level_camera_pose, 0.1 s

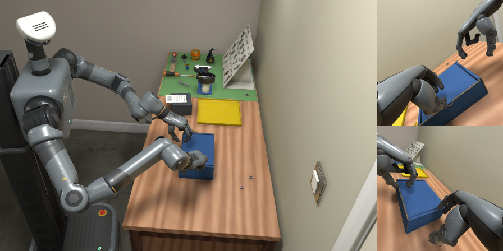R 39 973 1000, -6 95 30, 83 -12 55, 59, tips 17 9 124, 27 85 124, 6 85 125, -13 40 67. L -7 966 1165, 18 98 -7, -97 19 13, 21, tips 17 -30 122, 25 -67 123, 6 -69 123, -13 -40 65. Base. Camera 1893, 2 61 80, 100 -3 0
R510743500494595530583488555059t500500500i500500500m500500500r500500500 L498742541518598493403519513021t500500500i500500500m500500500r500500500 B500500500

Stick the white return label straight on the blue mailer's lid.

R512743501493597523574490567060t500499500r500499501 L498742543519596479404523516033t500508502i500496501m500497501r500500502
